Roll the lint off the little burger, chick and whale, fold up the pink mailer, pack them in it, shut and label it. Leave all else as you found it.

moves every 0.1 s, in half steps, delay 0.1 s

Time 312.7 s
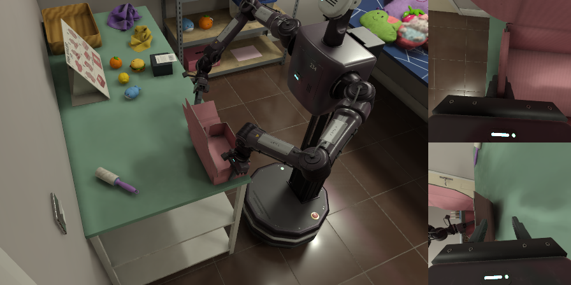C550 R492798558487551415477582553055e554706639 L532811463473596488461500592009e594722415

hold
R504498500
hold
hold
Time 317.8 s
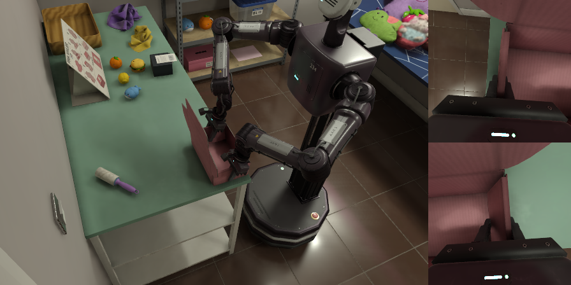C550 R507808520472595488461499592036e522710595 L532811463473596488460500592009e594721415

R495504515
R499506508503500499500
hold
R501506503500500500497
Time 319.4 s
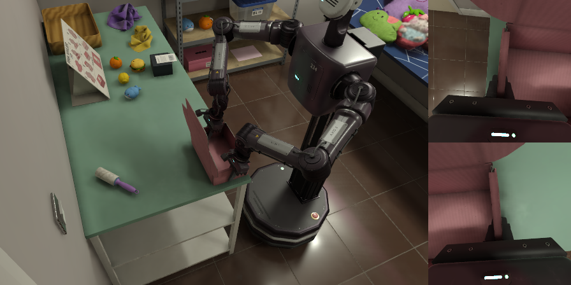C550 R506812523475596490461500592009e522710597 L532811463473596488460500592009e594722415

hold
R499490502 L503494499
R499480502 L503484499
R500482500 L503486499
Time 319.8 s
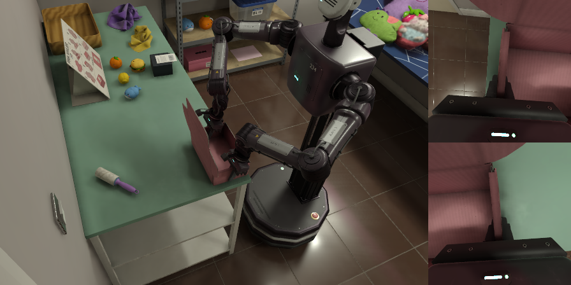C550 R506811523475596489461500592009e523710597 L531811463473595488461500592009e594721415

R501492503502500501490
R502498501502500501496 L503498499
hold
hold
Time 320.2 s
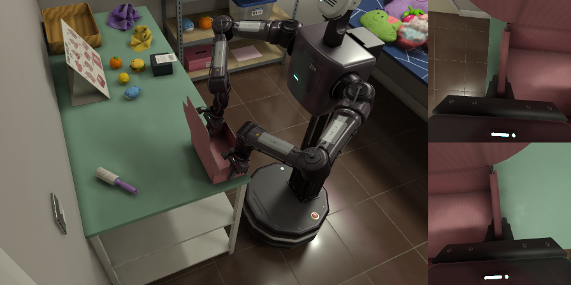C550 R506809523474596489461500592009e523709598 L531809463473595488461500592009e594721415

hold
R501498503500500500497
R501498503500500500505
hold
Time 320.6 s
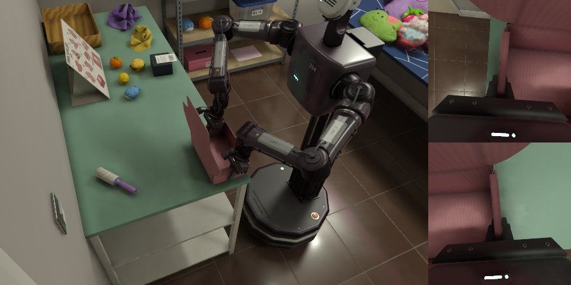C550 R506809523474596489461500592009e523709598 L531809463473595488461500592009e594721415

hold
B500498500
B501491500
R501500503 B503482500
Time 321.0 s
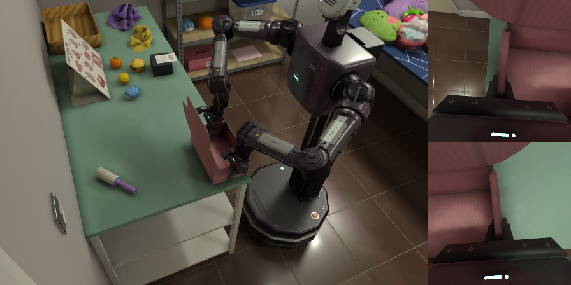C550 R506809523474596489461500592009e523709598 L531809463473596489461500592009e594721415

B505472500
B506463500
B506456501
B507450501
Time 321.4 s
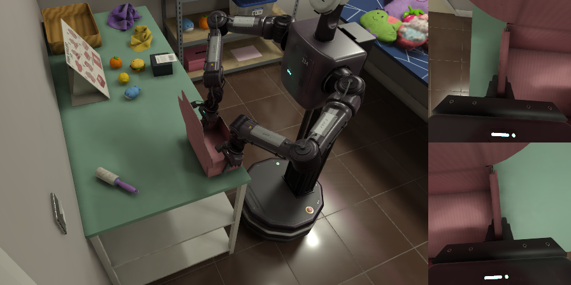C550 R499809534474596489461500592009e516709608 L524809474473596488460500592009e588721424

B508445501
B509441500
B509438500
B509438501
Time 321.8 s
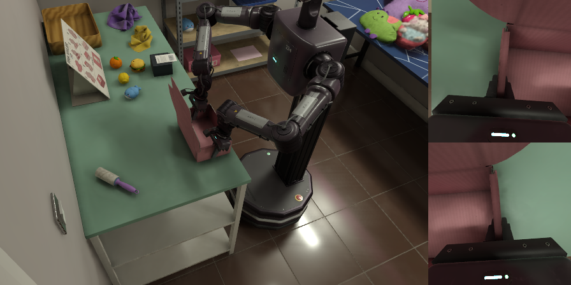C550 R486809556474596489460500592009e504709628 L511809496473595488460500592009e575721445

B509439501
B509441500
B509444500
B508449501
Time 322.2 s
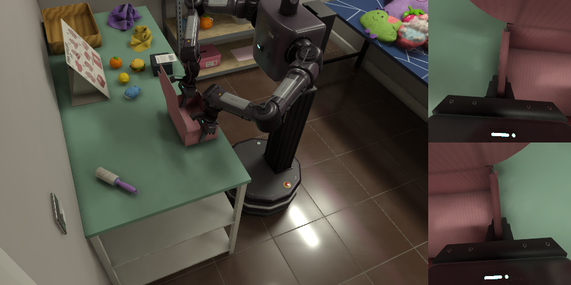C550 R473809576474596488460501592009e489709651 L498809516473596488460500592009e561721468

L503498497 B507456501
B505464500
B504471500
B503480500
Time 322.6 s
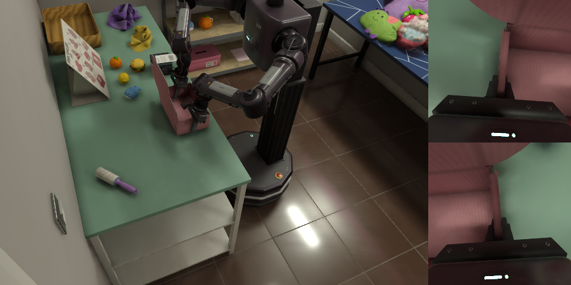C550 R461809595474596488460501592009e478709668 L487809535473596488460500592009e551721485

B502490500
hold
hold
hold
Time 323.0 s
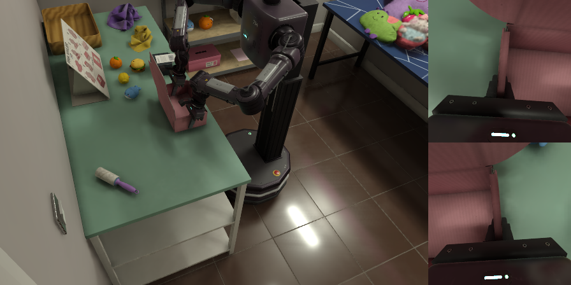C550 R459809598474596488460501592009e475709673 L485809538473596488460500592009e548721490

hold
hold
hold
hold
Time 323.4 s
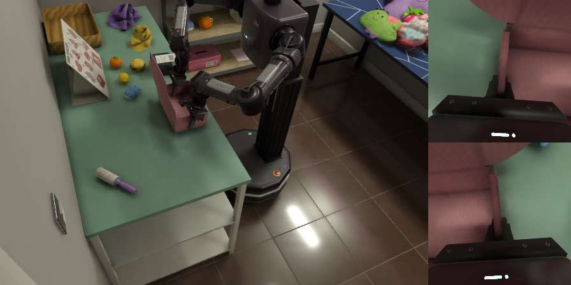C550 R459809597474596488460500592009e475709673 L485809538473596488460500592009e548721490

hold
hold
R497498477 L498498475
R491498455 L492498453
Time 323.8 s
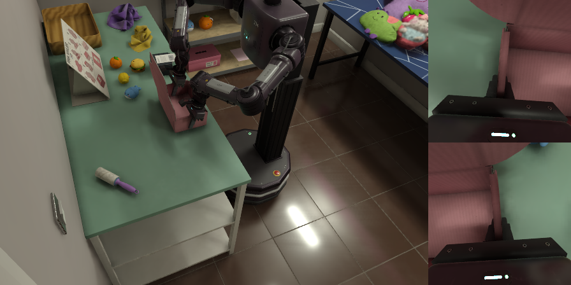C550 R459809597474596488460500592009e475709673 L485809538473596488460500592009e547721490

R489496445 L489498441
R489498449499500502500 L490498443
R493506471 L498506464500498500500
R499514493499500502531 L503512488500498500531
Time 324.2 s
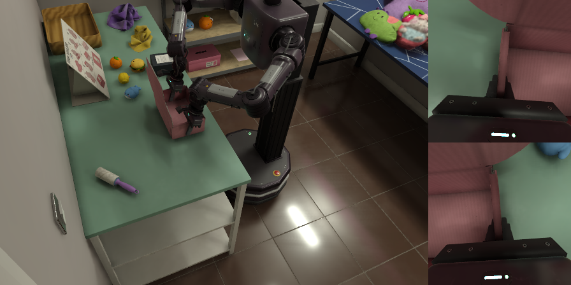C550 R456809585474596488460500592009e473710663 L482809526473595488460500592009e552719486

L504510500
R499504506
R499502506
L503502499
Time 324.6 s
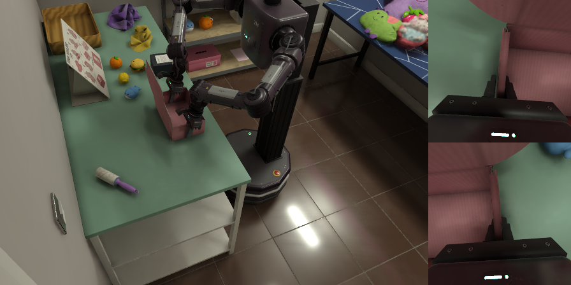C550 R456811585474596488460500592009e473711661 L482811525473596488460500592016e553719485

hold
hold
hold
hold
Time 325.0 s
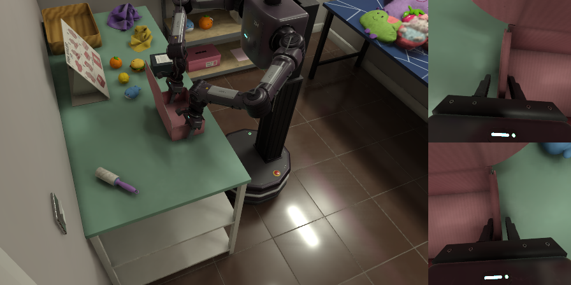C550 R456811585474596489460500592033e473711661 L482811525473596488459500591040e553719486

hold
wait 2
R504496502 L504496502
R507472503 L509472504
R513444506 L514446508
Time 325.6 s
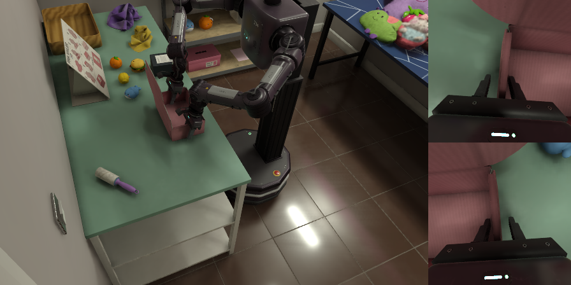C550 R456811586474596489460500592040e473711661 L482810525473596488459500591040e553719485

R517430505 L516432509
R517430505 L516430509
R515432506 L515432506e494452493
R513436506 L513438506e488436497
